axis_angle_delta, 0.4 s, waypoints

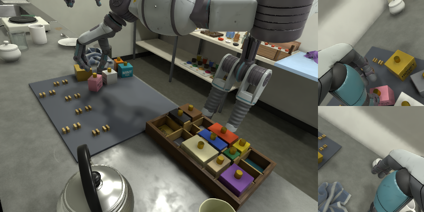R 591 -573 1162, 0 0 -100, 100 0 0, 119, tips 21 -14 152, 30 130 154, 6 130 155. L 728 -213 1006, 1 0 -100, -86 51 -1, 28, tips 21 -34 153, 34 -82 155, 9 -82 154. Base. Camera 1030 478 1339, -57 -59 -56, -76 64 10

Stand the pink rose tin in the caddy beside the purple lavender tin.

right position: 0.0 0.1 0.0; thumb: 0.0 0.0 0.0
left position: 0.0 0.1 -0.9; rotation: -0.42 -0.90 -0.08 0.2; thumb: 0.0 -0.1 0.0; index: 0.0 0.1 0.0; middle: 0.0 0.0 0.0
base: 0.0 0.0 0.0
